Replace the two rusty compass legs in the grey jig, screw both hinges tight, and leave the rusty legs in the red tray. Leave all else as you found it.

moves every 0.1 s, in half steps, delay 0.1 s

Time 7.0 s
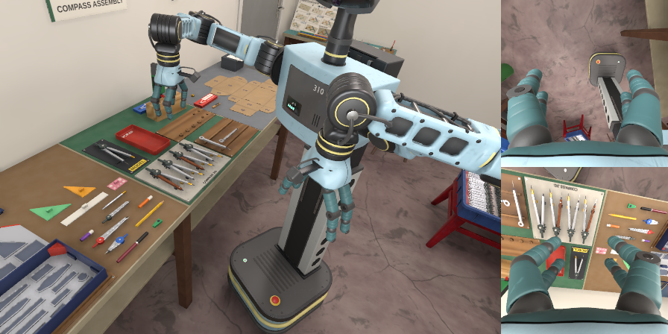C539 R449606456500600499460499408063t519460631i519540631m481540631r481460631e465569530 L540595348500600500442500582112t519566631i519434631m481434631r481566631e615556341

R438500666502580499500
R437498664503582501500
R438498666503582501500
R439498663503582501500
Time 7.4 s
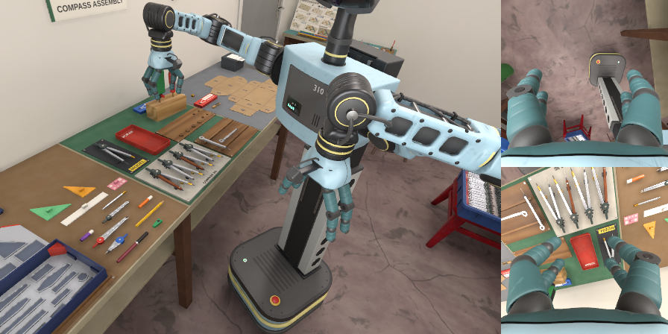C539 R438606483500600499423499436063t519460631i519540631m481540631r481460631e477574546 L540595348500600500442500582112t519566631i519434631m481434631r481566631e615556341

R437500664502582499500
R437500664503582501500
R437498664503582501500
R440498665503582501500
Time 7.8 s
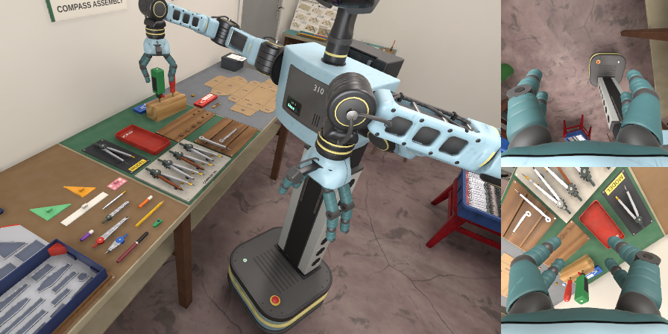C539 R427606510500600499402500478063t519460631i519540631m481540631r481460631e485577554 L540595348500600500442500582112t519566631i519434631m481434631r481566631e615556341

R440500665503580501500
R439504660503580501500
R443516651503578501500
R450530632503574501500
